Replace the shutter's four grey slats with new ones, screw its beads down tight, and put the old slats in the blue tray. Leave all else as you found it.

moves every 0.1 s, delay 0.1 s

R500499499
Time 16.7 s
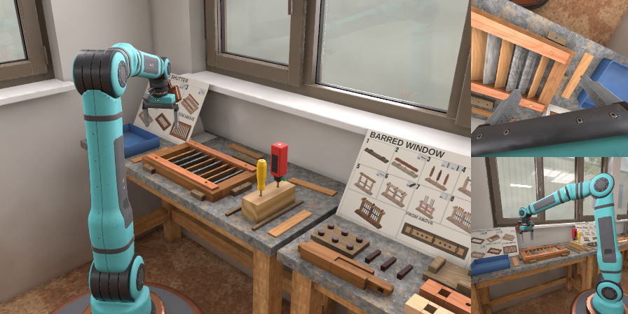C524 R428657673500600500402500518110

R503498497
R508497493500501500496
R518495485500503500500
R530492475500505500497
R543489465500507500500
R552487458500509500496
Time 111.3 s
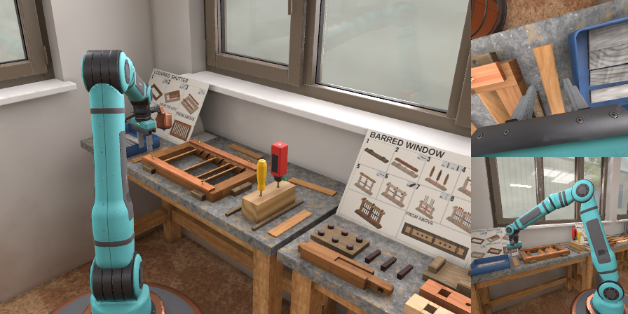C524 R406691690500600500429500571051

R503519501
R501508500
hold
hold
hold
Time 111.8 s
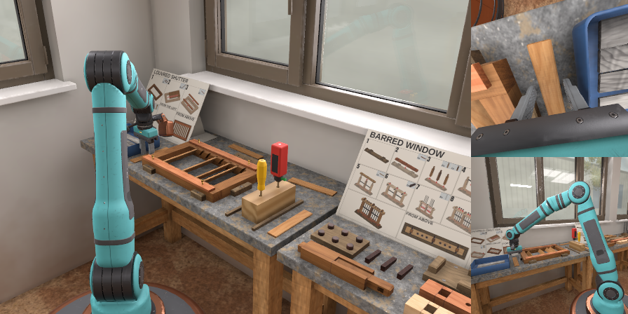C524 R407697691500600500429500571051

R500499499500500500460
R500499499500500500460
R501499499500500500460
R501498499500500500490
R501498499500500500490
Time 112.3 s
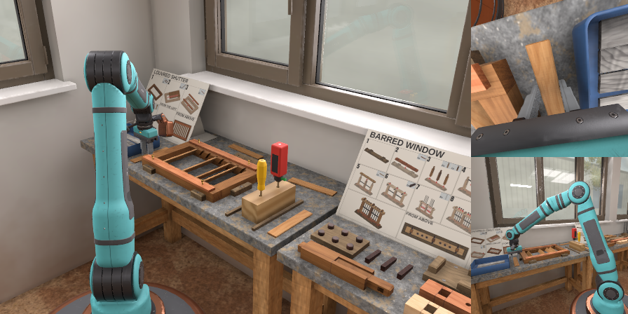C524 R407698691500600500429500571035

R500498499500500500490
hold
R500499499
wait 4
R500493499
R501485499
R502470498
R506459494
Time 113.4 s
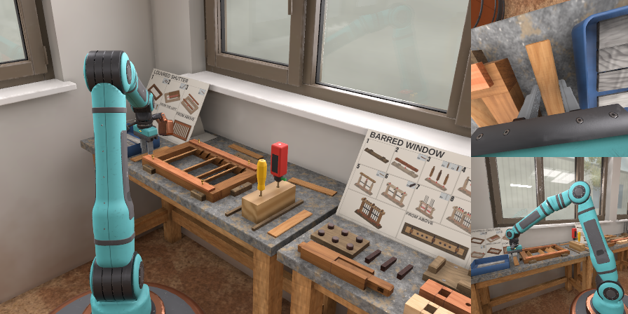C524 R407695691500600500429501571035

R520455483499500499500
R536458469497500497500
R550465458495500495500
R556470452494500494500
R559477449492500492500
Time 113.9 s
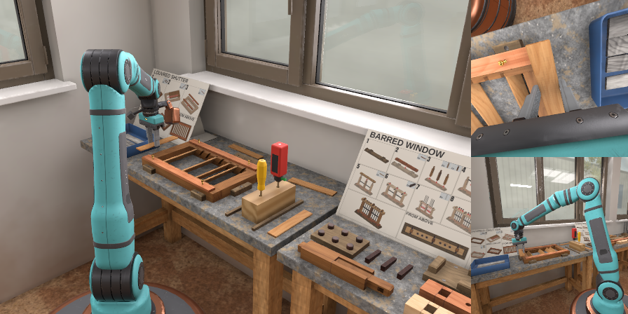C524 R419680681503600497430505571035

R561483448490500490500
R563491447487500488500
R564497446486500486500
R564502445485500485500
R564504445484500484500
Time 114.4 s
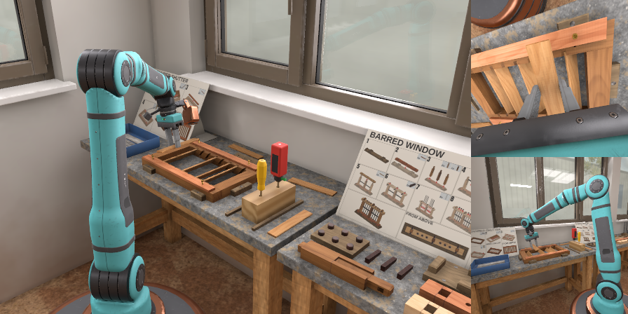C524 R443675661517597482432525569035

R564504445484500484500
R564504445484500484500
R564503445484500484500
R564503446484500484500
R563503446484500484500
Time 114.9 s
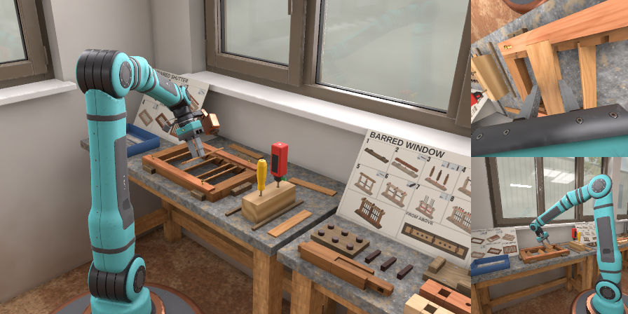C524 R469677639536585463440552561035

R562503447484500484500
R557504451485500485500
R549506458487499487500
R532509473490499491500
R515512486
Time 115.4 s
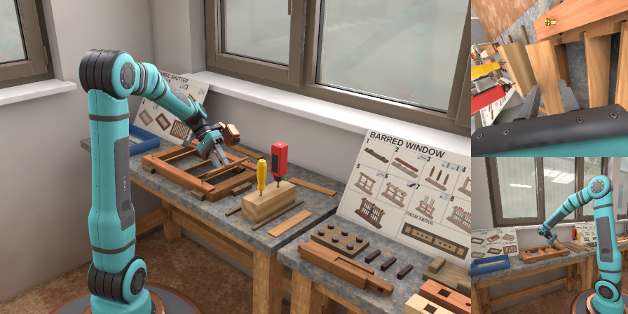C524 R492679620551568448452573549035

R504510496497500497500
hold
hold
hold
hold
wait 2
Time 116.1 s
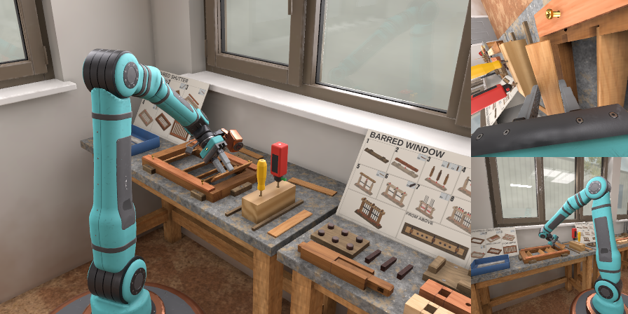C524 R495682619554564445455577546035

R499499500
R498500500
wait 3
R498502502
R496506504501500500500
R494510506
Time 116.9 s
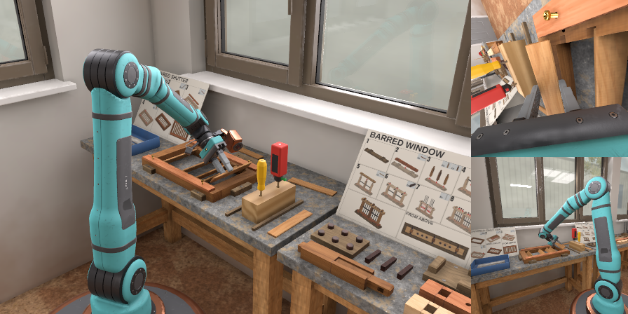C524 R494683619554564445455577546035

R493511506
R493511506
R494509505
R496506503
hold
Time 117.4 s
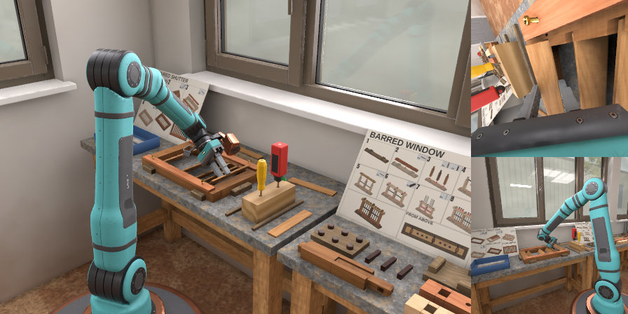C524 R491687622554564446455576546035

R499500500
hold
hold
R500498499500500500510
R500498499501500501505
R499501500505500505500
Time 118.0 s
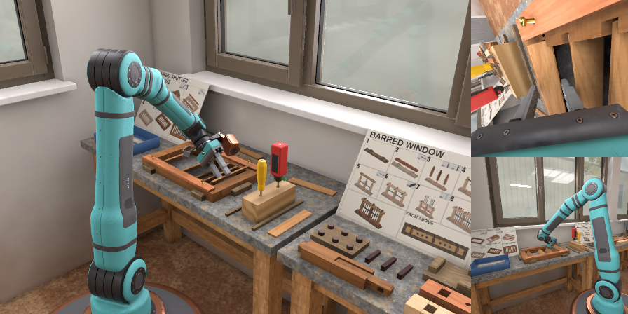C524 R491688622554565446455576546045

R498504501510500509500
R498506501513500513500
R498506501515500514500
R499506501515500514500
R499504500515500514500
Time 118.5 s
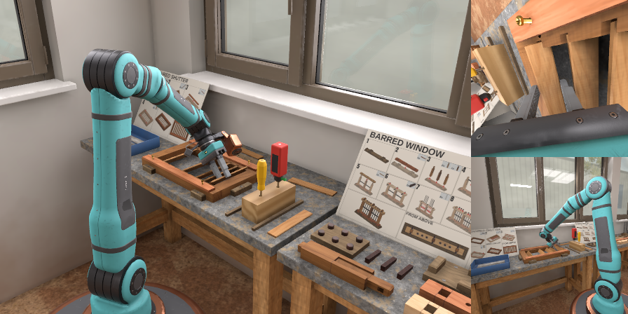C524 R491690622542580457444560557040

R498500500515500514500
R497494502515500514500
R492488507517500515500
R488486511517500516500
R487490512517500516500
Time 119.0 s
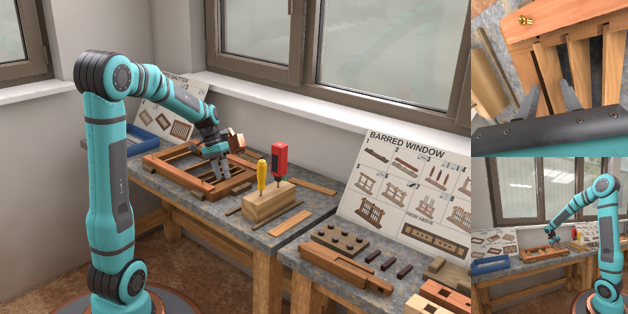C524 R489689624526593474435537566040

R490496510517500516500
R492501508516500515500
R494503506515500514500
R494502505514500513500
R495502504513500512500
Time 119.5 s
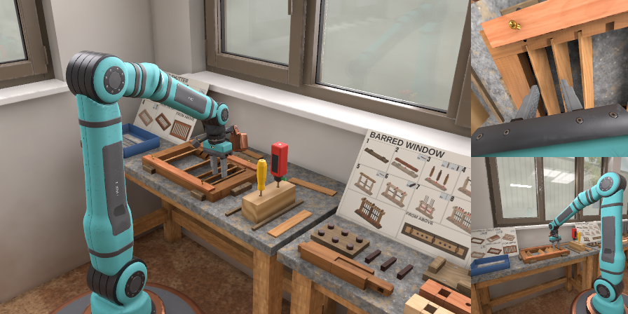C524 R486688628503600497430504571040

R497500503510500509500
hold
R499499500
hold
hold
